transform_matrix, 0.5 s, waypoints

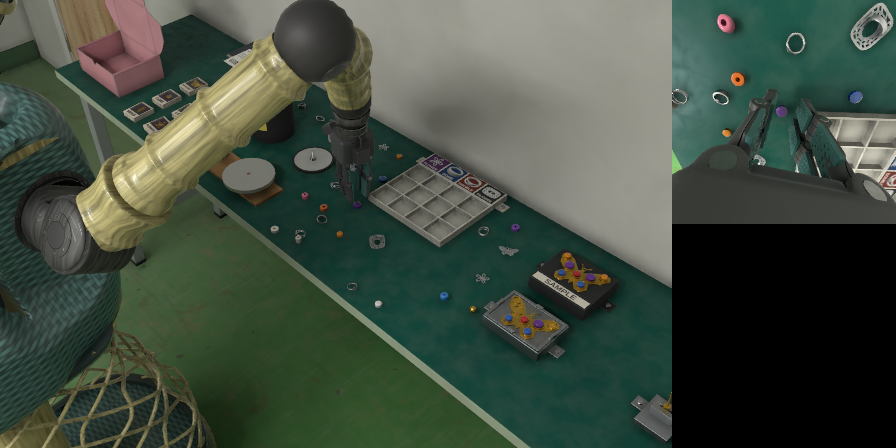R 646 -317 848, -1 -1 -100, 92 -38 -1, 26. Camera -354 -1189 1923, 55 51 -66, 65 -76 -5
matrix: 0.383 0.924 -0.012 0.646 0.924 -0.383 -0.009 -0.317 -0.013 -0.007 -1.000 0.848; gripper: 0.026

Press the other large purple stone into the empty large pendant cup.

matrix: 0.380 0.925 -0.011 0.646 0.925 -0.380 -0.011 -0.317 -0.014 -0.006 -1.000 0.837
